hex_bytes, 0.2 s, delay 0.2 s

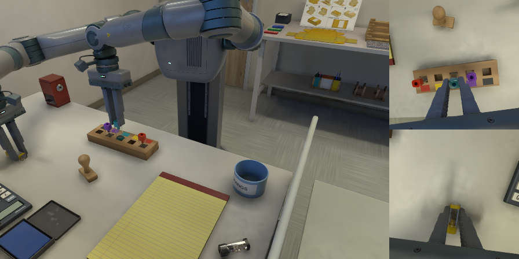R -553 515 647, 6 100 -2, -36 0 -93, 21. L -248 437 722, 4 99 -12, -90 9 43, 21. Base. Camera 531, 0 54 84, 100 -1 0

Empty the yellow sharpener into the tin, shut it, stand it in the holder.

7FC7FF803800800800FFF8177EC82B7B57B97FCFF2800800800
